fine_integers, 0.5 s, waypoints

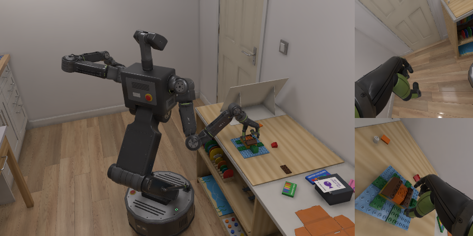R 141 -597 82, -17 -15 -97, 69 -72 -1, 48, tips 15 3 124, 15 90 125, 6 44 73, -10 41 63, -21 39 58. L 278 423 231, 1 0 -100, -92 39 -1, 18, tips 17 -24 106, 17 -70 108, 7 -44 74, -10 -40 66, -21 -39 59. Base. Camera -1303 -935 1118, 74 42 -52, 47 -88 -5
14125,-59730,8215,28274,11452,-3365,4843,1490,347,12432,1453,8976,12544,633,4404,7303,-983,4130,6316,-2139,3890,5808,27780,42340,23144,-17226,26131,-35,1770,1729,-2404,10638,1692,-6964,10802,663,-4384,7399,-969,-4017,6573,-2108,-3914,5938,0,0,0

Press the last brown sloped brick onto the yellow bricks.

14013,-59873,8159,29180,11738,11,4774,1502,418,12434,1455,9050,12543,634,4308,7382,-979,4043,6529,-2124,3891,5940,27790,42308,23150,-17228,26137,-22,1792,1755,-2429,10696,1688,-6975,10806,661,-4398,7366,-970,-4016,6578,-2083,-3916,5947,0,-9,0
